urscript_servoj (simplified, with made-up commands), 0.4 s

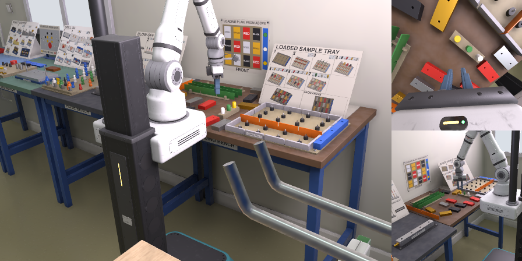R joints -6 22 131 0 28 54, 446 38 107, -1 0 -100, -74 -67 1, 20. Torso joints 555. Base. Camera -989 -978 673, 71 58 -40, 61 -79 -6
servoj([-0.1003, 0.3849, 2.2790, -0.0068, 0.4838, 0.9467])
rq_move(210)
set_torso([0.555])
set_base([0.000, 0.000, 0.0000])

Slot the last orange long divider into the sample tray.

servoj([-0.3273, 0.4475, 2.1558, 0.0078, 0.5406, 0.9111])
set_base([0.000, 0.000, -0.0001])
